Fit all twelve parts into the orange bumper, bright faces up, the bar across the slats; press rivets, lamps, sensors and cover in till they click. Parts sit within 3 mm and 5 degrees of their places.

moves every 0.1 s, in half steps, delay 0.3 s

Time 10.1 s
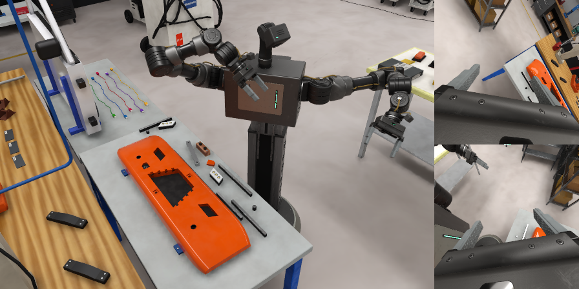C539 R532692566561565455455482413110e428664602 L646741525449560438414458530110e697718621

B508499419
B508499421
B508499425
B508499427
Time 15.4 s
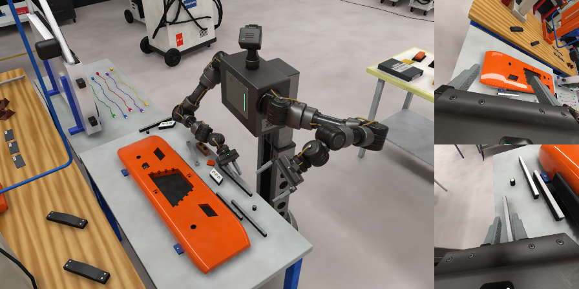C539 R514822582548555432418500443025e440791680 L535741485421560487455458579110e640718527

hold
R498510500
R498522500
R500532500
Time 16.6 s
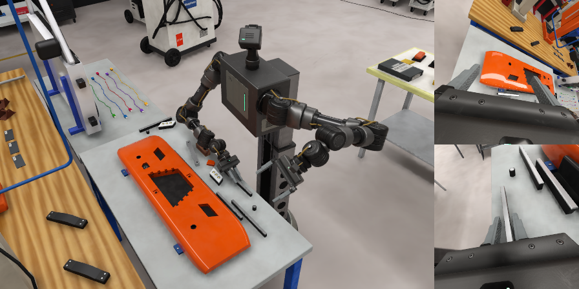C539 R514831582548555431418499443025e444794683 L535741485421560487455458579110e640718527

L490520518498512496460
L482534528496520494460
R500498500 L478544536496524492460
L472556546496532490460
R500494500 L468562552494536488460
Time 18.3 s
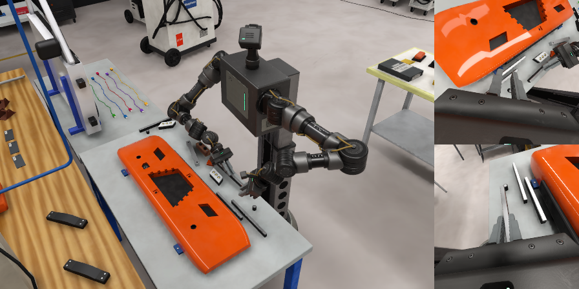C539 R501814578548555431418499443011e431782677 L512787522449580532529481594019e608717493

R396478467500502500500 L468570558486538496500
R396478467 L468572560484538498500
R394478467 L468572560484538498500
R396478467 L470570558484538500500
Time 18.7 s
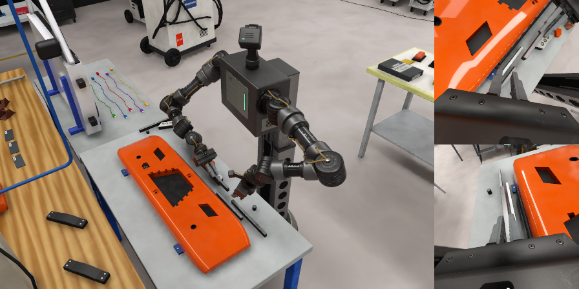C539 R480809571548555431418500443011e422771677 L506802534461585536554488584019e585722483

R396478465 L472566554486536500500e384542495
R396478465500502500500 L476558548488530500500e398538503
R396476465 L480542536490522502500e424530507
R398478467 L488528524494516502500
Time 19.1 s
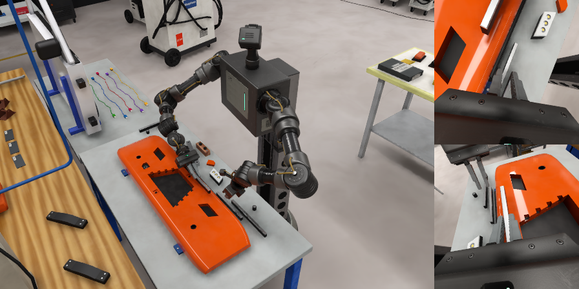C539 R459805564548555431418500443011e417762674 L499816546472589536574496567019e559731480

R408486469 L496514512
R422498475
R440510480
R454520486
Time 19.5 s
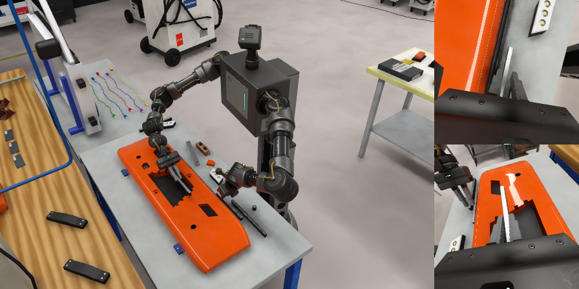C539 R438801557547554431417500444011e414753667 L496823552476590535582500557019e548736481

R470530492
R484534496
R496530498
R500522500
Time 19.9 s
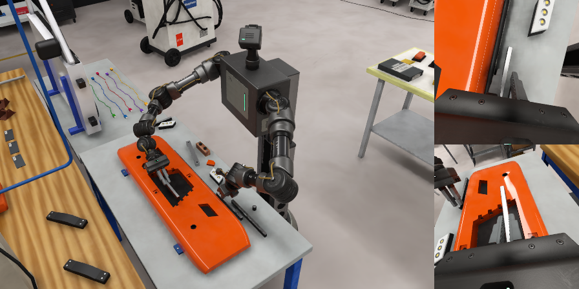C539 R428804554547554431417500444011e415750662 L496823551476590535582500557019e548736481

R502512500
hold
hold
hold
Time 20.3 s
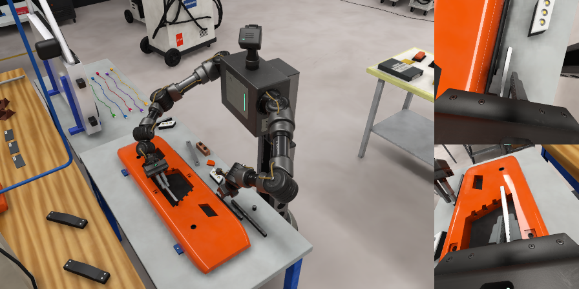C539 R427809554547554431417500444011e416753659 L496823552475590535582500558019e548736481

hold
R498502502502500500500
R498506502504500502500
R498508502504500502500
R500508500
R502506498
R504504496 L500502500
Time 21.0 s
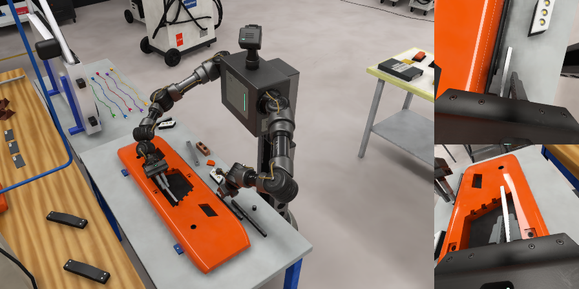C539 R427810554547556431417500444011e416752658 L496823552475590535582500558019e548736481

R502504498498500498500 L500510500498500500500
R500506500496500498500 L500522500498498500500
R498512502 L500532500
R498516502 L500534500
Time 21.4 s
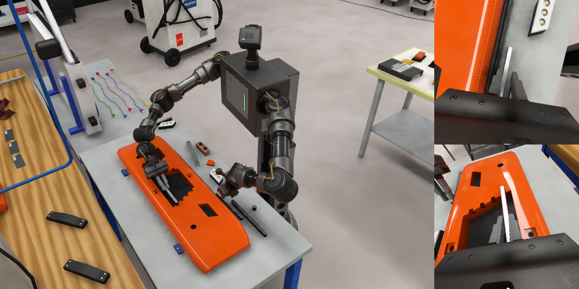C539 R427811553547556432417500444011e417753658 L496824551475590535582500558019e548737481

R500514502 L500530500
R502510500 L500522500
hold
R500502500
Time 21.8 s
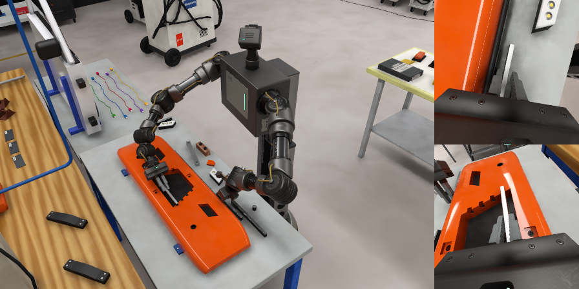C539 R427814554547555431417500444011e418754657 L496830551475591534581500558019e548741482

L500500500
hold
hold
R500500500500500500513 L500500500500500500481
hold
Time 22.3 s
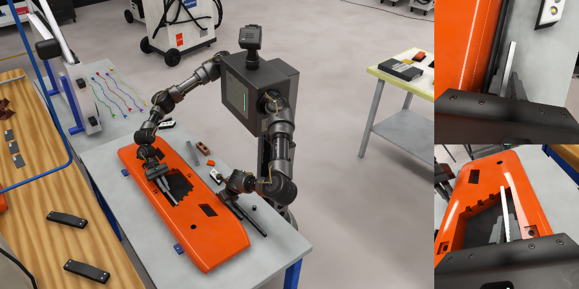C539 R427815554547555431417500444011e418755657 L496832551475591534581500558019e548742483

hold
hold
hold
hold
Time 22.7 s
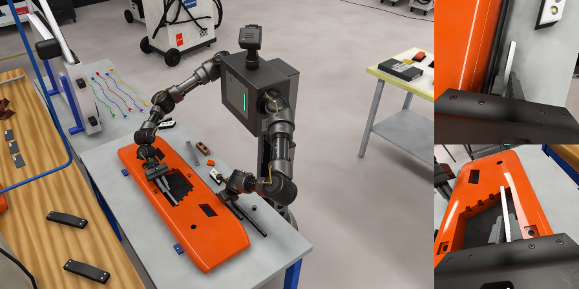C539 R427815554547555431417500444021e418755657 L496832551475591534581500558011e548742483

R500492500
R500476500
R500456502 L500498500
R500438502
R498428506500502500500 L500488502
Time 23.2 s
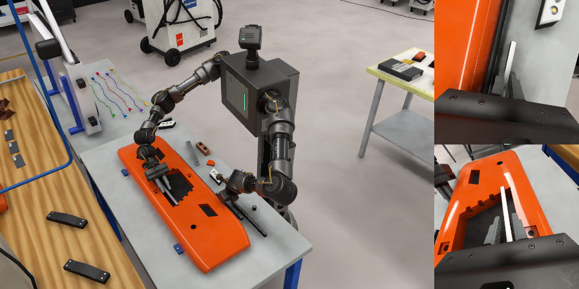C539 R427813553547555431417500444024e417754658 L496832551475591534581500558011e548742483

R496422516500504500500 L500476502
R492432534500508498500 L500460500
R486448550500514498500 L500444500
R481474568500518500500 L494430506
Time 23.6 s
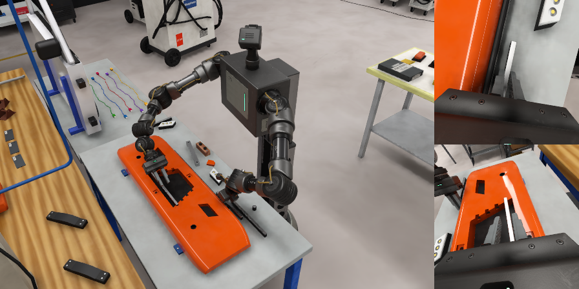C539 R426801554546555430417500445024e415750661 L496831551475591534581500558011e548741482

R475494584500522500500 L484424510e474450494
R473510596500526498500 L472432518
R469518602498528498500 L456444524
R471522602498528500500 L440462534
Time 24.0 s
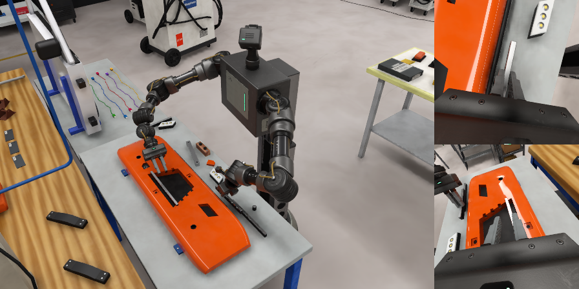C539 R422792568537555425410500456024e410748681 L495816552475591534581501558011e546732481

R469522604500530500500 L424476541
R471522602500528500500 L414490545500502500500
R469522604500528500500 L408496549
R471522602500528500500 L406498549e398492547
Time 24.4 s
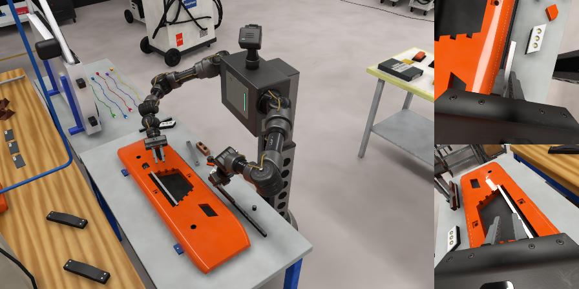C539 R417796586523554419404500473024e412752701 L485808557475591534581500558011e535728482

R471522604500530500500 L406498551500500500500e402490551
R471522602500530500500 L408498549500502500500e412496555
R469522602500528500500 L408496549
R469522602500528500500 L414498545
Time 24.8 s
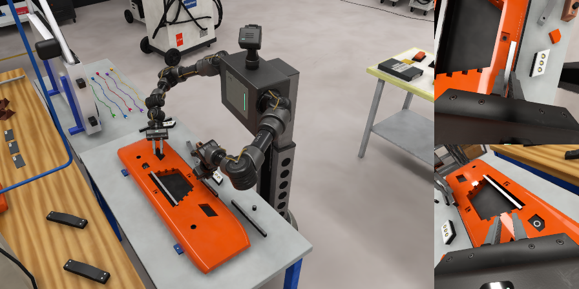C539 R411800608505555417400500494024e418754724 L466807567476591534582500557011e514727490

R471522602500528500500 L424502541
R471522602498530500500 L440506534
R471522602498530500500 L454508524
R471522604500528500500 L470510516
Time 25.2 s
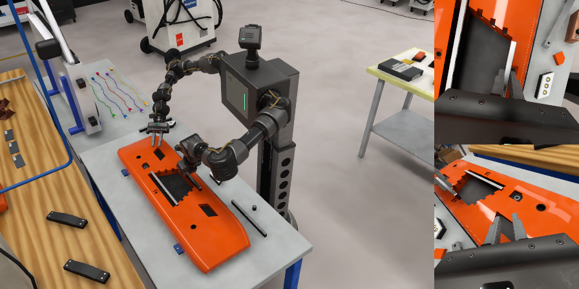C539 R403806632486555418402500517024e431750747 L446807578477591535582499557011e493726504

R471520602500528500500 L484510508
R471520602500530500500 L496510502
R471522602500530500500 L500508498
R471522604500530500500
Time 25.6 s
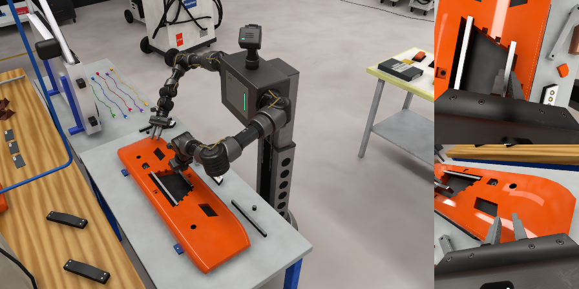C539 R397810654469554422407501537024e440744760 L438809582477591535582500557011e488728510

R469522606500530500500 L500502500
R469522604500530500500
R471522604500528500500
R471522602500528502500
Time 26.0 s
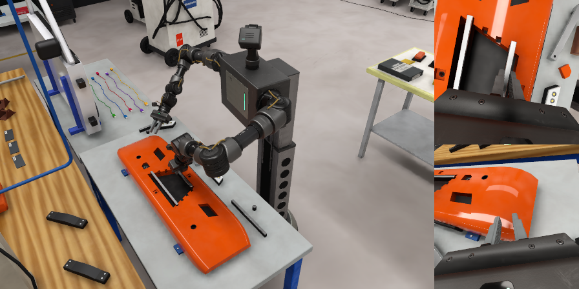C539 R392814672455555429416501554024e446739766 L438810582476591535582500557011e488729510

R469522604502530502500
R473520598502528500500
R477516584500524500500
R481514564500520500500
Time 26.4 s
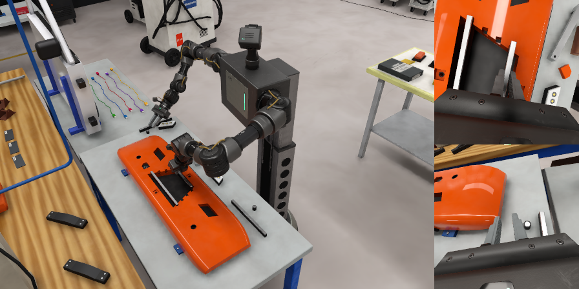C539 R386818694441554440429501570024e450733769 L438810582476591535582500557011e488729510

R486510546500514500500
R492506530500510500500
R496502514
hold
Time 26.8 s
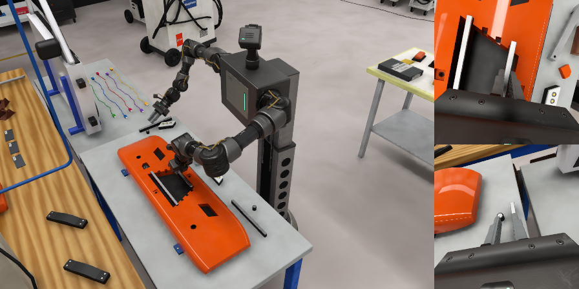C539 R381822711432555451441501581024e452732771 L438810582476591535582500557011e488729510

hold
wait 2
L502504498498502498500
L502506496496502496500
L502508496
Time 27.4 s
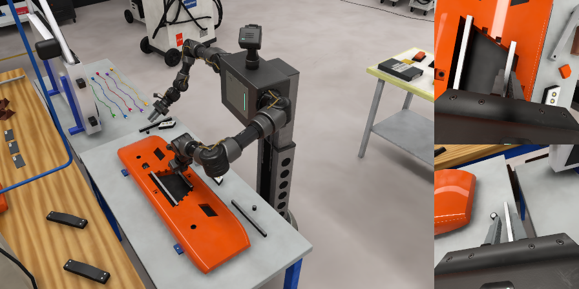C539 R380822713431555452443501582024e452732771 L438810582476591535582500557011e488729510

L500508498
L500508502
R502502500 L498504504
R504512500 L498504502502500502500
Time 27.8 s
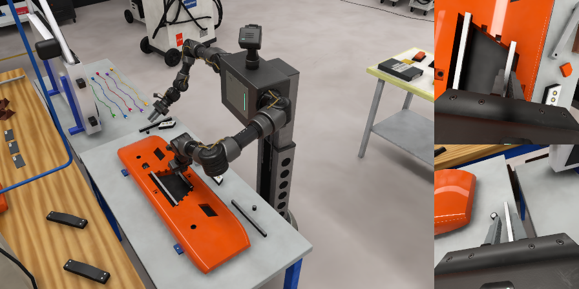C539 R380822713431555452443501582024e452732771 L438811582478592533583499556011e487729511

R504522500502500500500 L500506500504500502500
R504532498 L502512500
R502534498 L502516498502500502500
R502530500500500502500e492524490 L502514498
